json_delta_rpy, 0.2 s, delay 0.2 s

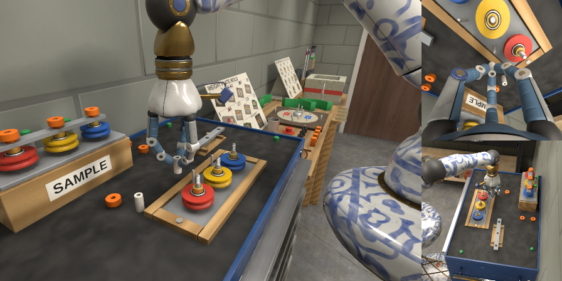R 488 248 78, 1 1 -100, -24 97 0, 10, tips 0 -12 146, 12 6 147, -12 7 147. Base. Camera 234 569 295, 45 -79 -41, -87 -50 1

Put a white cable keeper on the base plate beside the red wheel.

{"arm": {"position": {"x": -4.6, "y": -3.9, "z": -0.3}, "rotation": {"roll": 0.0, "pitch": 0.1, "yaw": 3.5}, "grip": 0.00}}
